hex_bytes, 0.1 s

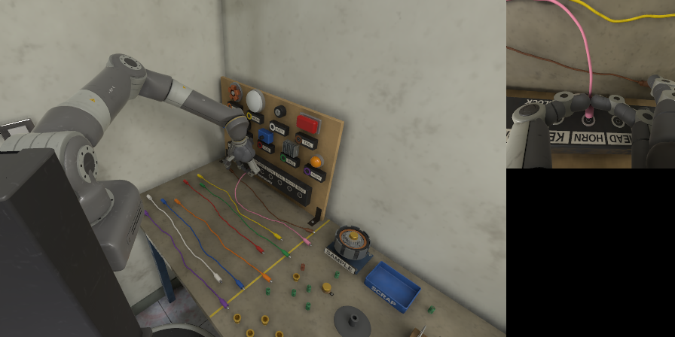R -27 715 992, 14 97 20, -72 -3 69, 0, tips 0 -13 158, 30 97 175, 0 10 160, -30 97 176. Base. Camera 798, 0 58 82, 100 0 0

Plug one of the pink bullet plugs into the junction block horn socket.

7F480280C800800800FFF800800800800800800800800800800800800800800800
